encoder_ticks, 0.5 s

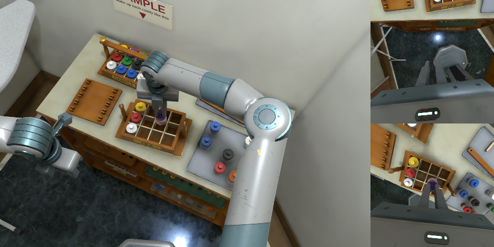R joints 106 16 -109 84 -72 78 -117, 656 -48 158, -1 0 -100, 0 -100 0, 15. L joints 111 45 -87 137 -68 91 -100, 392 181 247, 0 0 -100, -23 -97 0, 17. Torso joints 659. Base. Camera 175 -137 1087, 43 0 -90, 7 -100 3
3257,2232,804,3002,1228,2935,718,15,3306,2555,1055,3612,1278,3082,913,17,659,0,0,2048

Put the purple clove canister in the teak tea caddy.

3203,2131,813,2808,1221,2948,638,0,3307,2555,1056,3613,1279,3081,915,17,659,0,0,2048
